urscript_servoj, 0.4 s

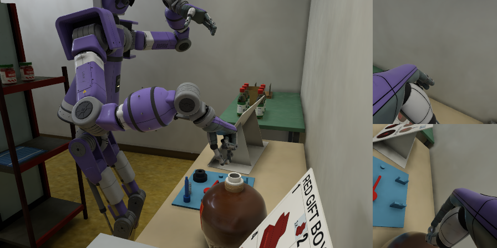R joints 27 44 5 91 60 -70 -54, 495 -405 224, 22 -22 -95, 71 70 0, 5, tips 16 33 124, 15 61 126, 7 45 64, -10 42 56. L joints 96 42 -39 134 71 -93 117, 397 31 607, 15 -77 -63, -96 -27 11, 96, tips 15 12 123, 21 -106 124, 4 -106 125, -13 -107 122. Torso joints 509. Base. Camera 457 -1159 572, -10 95 -30, 100 10 -1
servoj([0.4763, 0.7623, 0.0899, 1.5860, 1.0508, -1.2240, -0.9448]) # right
rq_move(242) # right
set_thumb([0.016, 0.033, 0.124]) # right
set_index([0.015, 0.061, 0.126]) # right
set_middle([0.007, 0.045, 0.064]) # right
set_ring([-0.010, 0.042, 0.056]) # right
servoj([1.6787, 0.7293, -0.6886, 2.3322, 1.2431, -1.6271, 2.0505]) # left
rq_move(0) # left
set_thumb([0.015, 0.012, 0.123]) # left
set_index([0.021, -0.106, 0.124]) # left
set_middle([0.004, -0.106, 0.125]) # left
set_ring([-0.013, -0.107, 0.122]) # left
set_torso([0.509])
set_base([0.000, 0.000, 0.0000])

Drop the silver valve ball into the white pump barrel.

servoj([0.6097, 0.8436, 0.1119, 1.3980, 1.0994, -1.2619, -0.9933]) # right
rq_move(255) # right
set_thumb([0.016, 0.045, 0.121]) # right
set_index([0.018, 0.049, 0.122]) # right
set_middle([0.007, 0.045, 0.063]) # right
set_base([0.000, 0.000, 0.0001])
